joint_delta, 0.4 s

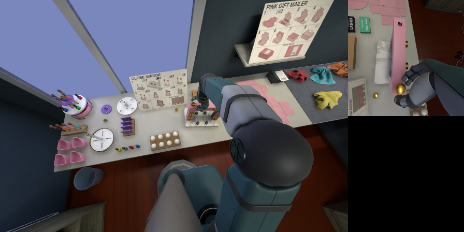R joints -81 36 94 50 130, 136 552 288, -39 46 -80, 51 -61 -60, 38, tips 15 21 125, 23 75 126, 6 72 125. Torso joints 766. Base. Head 80 67. Camera -50 230 913, 7 39 -92, 99 -17 0

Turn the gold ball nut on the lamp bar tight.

R520527451502001499t500500500i500498500m500500500 B500500500 E500500
